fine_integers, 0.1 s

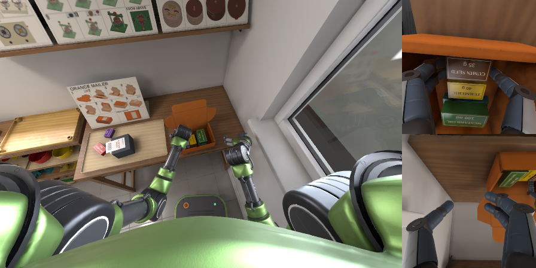R 465 -198 993, 70 13 -70, -26 96 -8, 55, tips 0 -37 145, 12 35 146, -12 35 147. L 519 91 847, 0 0 -100, 98 22 0, 71, tips 0 43 145, 12 -45 146, -12 -45 147. Base. Head -2 60. Camera 97 -3 1665, 50 -2 -87, -3 -100 0
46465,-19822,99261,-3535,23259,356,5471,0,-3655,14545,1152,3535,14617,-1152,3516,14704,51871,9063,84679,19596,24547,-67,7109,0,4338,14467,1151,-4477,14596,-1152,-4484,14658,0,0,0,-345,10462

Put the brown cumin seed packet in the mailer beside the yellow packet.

46516,-19802,99262,-3536,23261,354,5450,0,-3680,14548,1151,3510,14629,-1152,3552,14658,51852,9102,84333,19605,24529,-51,7422,0,4527,14468,1152,-4721,14596,-1151,-4728,14658,1,-1,-3,-375,10435
